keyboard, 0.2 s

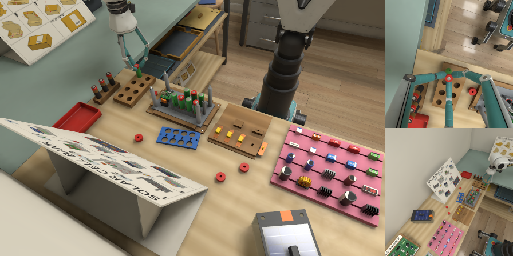R -239 521 692, 0 100 0, 75 0 -67, 14, tips 0 -13 199, 12 6 199, -11 7 199. Base. Camera 1409, -5 79 61, 100 7 0

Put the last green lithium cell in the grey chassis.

> r23 x13 thumb 0 -1 -1 index 1 2 0 middle -2 0 0
